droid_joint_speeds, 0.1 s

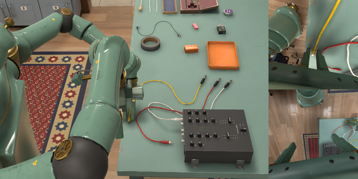R joints 133 19 -96 101 -93 108 -134, 410 -35 328, 0 0 -100, 0 100 0, 110. L joints 90 59 -107 96 130 -66 -60, 461 256 16, -10 -46 -88, 98 -22 0, 19. Torso joints 284. Base. Camera 403 -680 1016, 7 73 -68, 99 -13 -5

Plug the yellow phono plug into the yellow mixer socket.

[0.00, 0.00, 0.00, 0.00, 0.00, 0.00, 0.00, 0.00, 0.00, -0.01, 0.00, -0.01, 0.00, 0.00, 0.00, 1.00, 0.000, 0.000, 0.000, 0.00]
